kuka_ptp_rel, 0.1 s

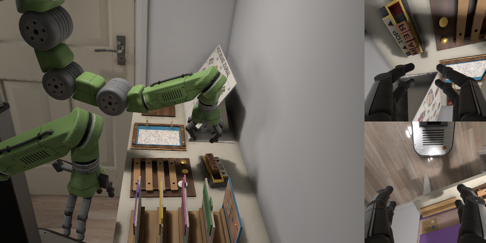R joints -19 -46 92 72 106 164 35, 376 -95 101, 0 0 -100, 0 100 0, 126, tips 18 -74 147, 18 74 147, -18 74 147, -18 -74 147. L joints 6 12 57 48 94 154 108, 563 332 120, -4 32 -95, -99 -15 -1, 44, tips 18 30 146, 18 -30 147, -18 -29 147, -18 30 147. Torso joints 683. Base. Camera 715 -569 743, -21 82 -54, 95 30 8

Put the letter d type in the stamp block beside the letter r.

R: PTP_REL {A1 0.03, A2 0.10, A3 -0.04, A4 -0.09, A5 0.02, A6 -0.01, A7 -0.01}
L: PTP_REL {A1 4.18, A2 -5.17, A3 3.34, A4 3.22, A5 4.49, A6 -1.48, A7 -9.08}
L: GRIP(44.5)
